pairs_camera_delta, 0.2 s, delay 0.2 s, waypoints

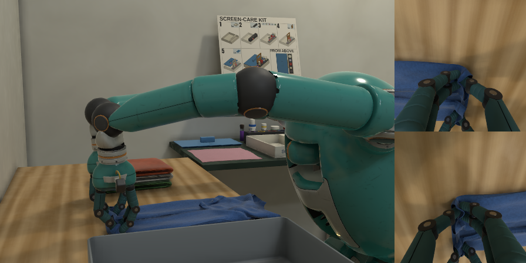R -207 188 1055, 10 99 8, 95 -12 30, 0, tips 0 -8 147, 12 6 146, -12 6 148. L -172 203 948, 3 97 24, -95 10 -29, 0, tips 0 7 146, 12 -7 146, -12 -5 148. Base. Camera 357, 0 -99 -14

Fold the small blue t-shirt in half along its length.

R: position x=+2 y=-16 z=-1 rotation rx=-0.6 ry=+0.1 rz=+0.0 thumb thumb_x=+0 thumb_y=+20 thumb_z=-10 index index_x=+0 index_y=-13 index_z=-6 middle middle_x=+0 middle_y=-16 middle_z=-8 | L: position x=+3 y=-16 z=-2 thumb thumb_x=+0 thumb_y=-19 thumb_z=-10 index index_x=+0 index_y=+13 index_z=-6 middle middle_x=+0 middle_y=+16 middle_z=-8 | base forward=+0 left=+0 turn_left=+0.0
